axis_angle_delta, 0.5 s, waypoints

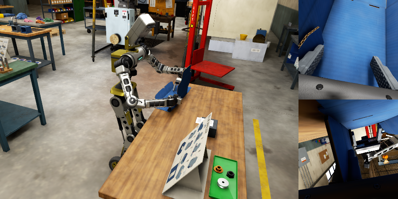R 477 -27 62, 12 96 -24, -99 13 1, 2. L 436 165 32, -8 -73 -68, -99 11 0, 90. Base. Camera 766 -1634 887, -29 84 -47, 94 34 4

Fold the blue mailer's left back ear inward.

right position: 0.0 0.0 -0.4; rotation: -0.54 -0.84 0.07 0.5; gripper: 0.0
left position: -1.2 2.8 1.0; rotation: 1.00 -0.07 0.00 0.7; gripper: 8.0
base: 0.0 0.0 0.0
